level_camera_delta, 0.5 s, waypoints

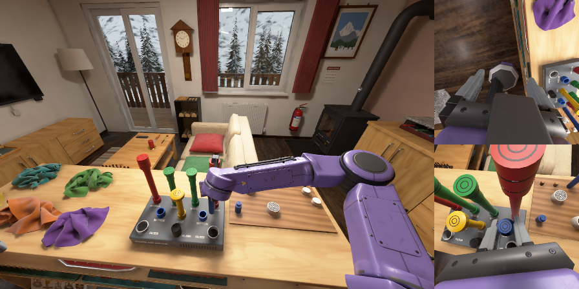R -24 461 389, -14 80 58, 97 0 24, 31. L -534 381 110, 0 100 0, 48 0 88, 94. Base. Camera 711, 0 54 84, 100 0 0

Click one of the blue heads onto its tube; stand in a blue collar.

R457507498500493501469 L500500500 B500500500
